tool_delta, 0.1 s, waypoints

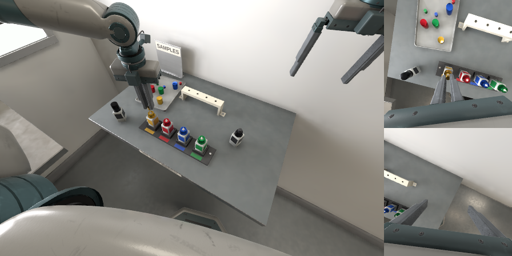R 364 268 380, 0 100 0, 97 0 -25, 128. L -159 408 394, 0 100 0, 99 0 -12, 12. Base. Camera 536, 0 81 58, 100 0 0

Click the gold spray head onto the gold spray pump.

R500500500500500500500 L500500507500500500488 B500500500
